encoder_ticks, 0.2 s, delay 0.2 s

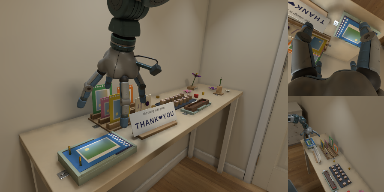R joints -49 50 18 97 11 48 -66, 630 69 953, 28 -14 -95, 56 83 4, 160, tips 0 -94 157, 94 0 157, 0 93 158, -94 0 157. Torso joints 541. Base. Camera 330 420 1106, 48 -83 -29, -86 -51 4
1491,2614,2254,3155,2178,2590,1295,160,0,-94,157,94,0,157,0,93,158,-94,0,157,541,0,0,2048

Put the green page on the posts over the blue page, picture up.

1544,2622,2197,3154,2148,2462,1015,160,0,-94,158,94,0,157,0,93,158,-94,0,158,541,0,0,2048
